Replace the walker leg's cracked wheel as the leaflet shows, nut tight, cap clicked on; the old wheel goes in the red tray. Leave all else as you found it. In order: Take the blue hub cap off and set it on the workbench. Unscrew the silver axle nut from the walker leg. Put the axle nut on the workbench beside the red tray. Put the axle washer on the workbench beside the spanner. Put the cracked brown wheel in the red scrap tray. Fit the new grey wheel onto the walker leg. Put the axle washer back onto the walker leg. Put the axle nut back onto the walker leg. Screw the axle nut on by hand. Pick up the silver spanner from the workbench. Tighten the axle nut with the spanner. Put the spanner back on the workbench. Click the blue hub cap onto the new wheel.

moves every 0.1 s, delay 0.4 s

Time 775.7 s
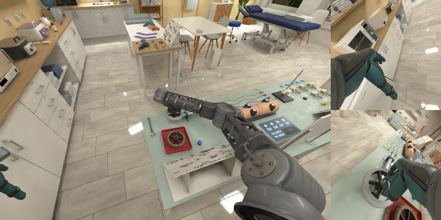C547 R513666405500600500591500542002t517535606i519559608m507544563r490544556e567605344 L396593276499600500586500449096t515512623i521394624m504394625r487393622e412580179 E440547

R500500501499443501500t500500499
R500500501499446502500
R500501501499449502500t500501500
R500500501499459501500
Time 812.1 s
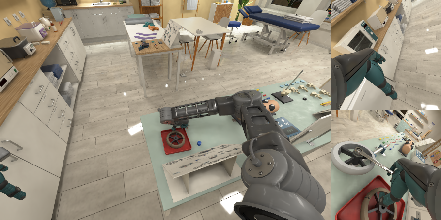C547 R520670376501600501587499550039t515510615i515586616m506543574r490540566e580590346 L396593276500600500586500449096t515512623i521394624m504394625r487393622e412580178 E440547

R487504492500500501500i501482498
R487504492500501501500
R486504492
R486504492501502501500i501481498
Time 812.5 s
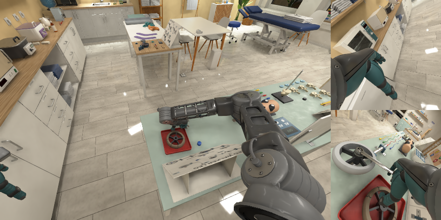C547 R522673370500600500587500549040t515510615i514586616m506544574r490540566e582595341 L400596271500600500586500449096t515512623i521394624m504394625r487393622e416583173 E440547

R486504493501502501500
R486504493500502501500i502481498
R486503493m499500501
R485504492500501502500i502480497
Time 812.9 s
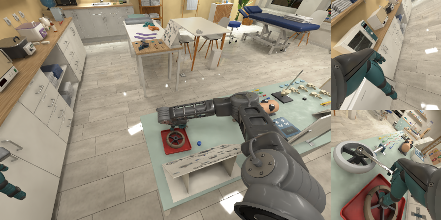C547 R521673370500600500589500546040t515510615i514586616m506543574r490540566e581596341 L400596271500600500586500449096t515512623i521394624m504394625r487393622e416583173 E440547

R497501498500500500500
R497501498i502479497
hold
hold
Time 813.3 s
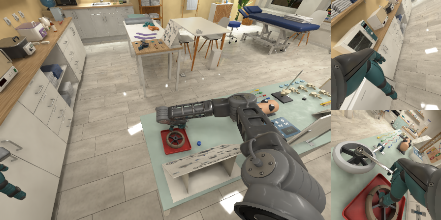C547 R520673370500600500590500543040t515510615i515587616m506543575r490540566e580597341 L400596271500600500586500449096t515512623i521394624m504394625r487393622e415583173 E440547

Ri501484498m500501501
Ri501485498
hold
R491502496501500501500i501486498
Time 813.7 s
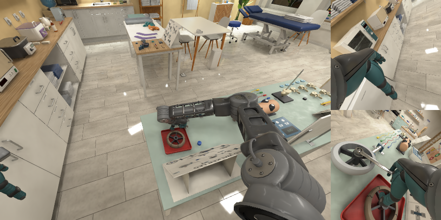C547 R518670376501600499590499543037t515510615i515581615m506543574r490540566e577593346 L396593276500600500586500449096t515512623i521394624m504394625r487393622e412580179 E440547

R490502495501502501500i501486499m501502501
R489502495500503501500i501487499
R488502495500502501500
R487502494500502501500
R487502494501502501500i502486498
Rm500499499
Rm500499499
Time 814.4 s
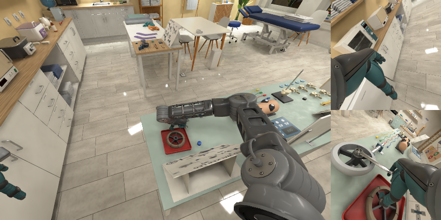C547 R518670376501600499592499540039t515510615i515583616m507544575r490540566e576594346 L396593276500600500586500449096t515512623i521394624m504394625r487393622e412580178 E440547

hold
Rm500498499
R488502494500500501500
R487502494500501501500m500498498
